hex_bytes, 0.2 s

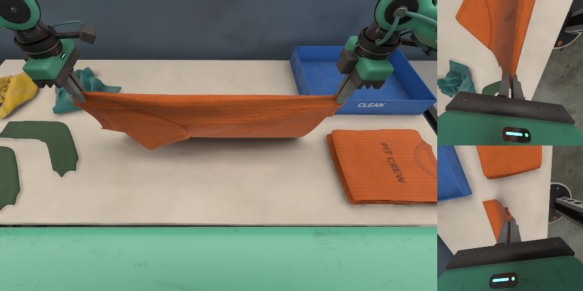R 296 367 374, 0 100 -1, 0 -1 -100, 4. L -336 367 379, 1 100 1, 0 1 -100, 6. Base. Head 0 57. Camera 669, 0 84 54, 100 0 0

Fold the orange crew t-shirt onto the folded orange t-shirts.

80A87B65C800800800FC780188365B801810800EF0800800800800800
